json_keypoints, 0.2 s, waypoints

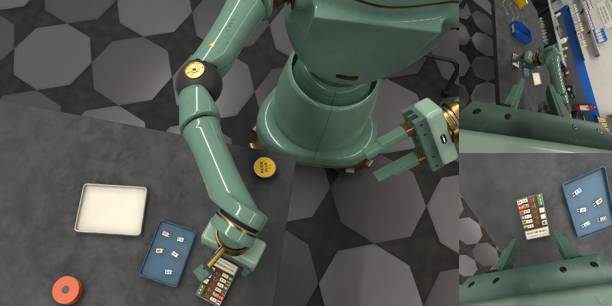R 727 -242 848, 16 -6 -99, -32 -95 1, 69. L 565 -13 1066, 50 -79 -35, -36 -56 74, 45. Camera 879 -215 1747, -40 -6 -92, -15 99 0
{"right": {"points": [708.1, -234.1, 966.5, 740.9, -199.4, 847.8, 712.6, -283.8, 848.6]}, "left": {"points": [504.2, 81.3, 1108.1, 553.0, -31.6, 1089.9, 576.5, 5.0, 1041.6]}}

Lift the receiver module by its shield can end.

{"right": {"points": [709.5, -239.2, 946.5, 743.2, -204.3, 828.0, 715.0, -288.7, 828.6]}, "left": {"points": [504.3, 81.2, 1107.9, 553.1, -31.7, 1089.8, 576.5, 4.9, 1041.5]}}
